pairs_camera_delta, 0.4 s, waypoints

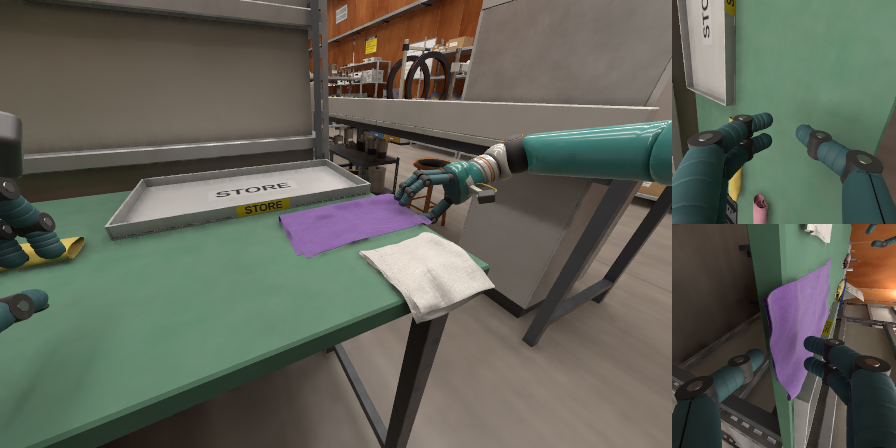R 145 -31 485, -89 45 6, -39 -70 -59, 39, tips 0 -29 146, 12 27 147, -12 28 146. L -233 37 179, -21 42 88, 40 86 -31, 22, tips 0 20 145, 12 -19 146, -12 -19 146. Base. Head -26 29. Camera 206, 0 -88 -48

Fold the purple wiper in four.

R: position x=+0 y=+0 z=+0 rotation rx=+0.0 ry=+0.1 rz=+0.0 grip=-10 thumb thumb_x=+0 thumb_y=+5 thumb_z=+0 index index_x=+0 index_y=-4 index_z=+0 middle middle_x=+0 middle_y=-4 middle_z=+0 | L: position x=+0 y=+0 z=+0 grip=+1 thumb thumb_x=+0 thumb_y=+1 thumb_z=+0 index index_x=+0 index_y=+0 index_z=+0 middle middle_x=+0 middle_y=-1 middle_z=+0 | base forward=+0 left=+0 turn_left=+0.0 | head pan=+0.1 tilt=+0.0
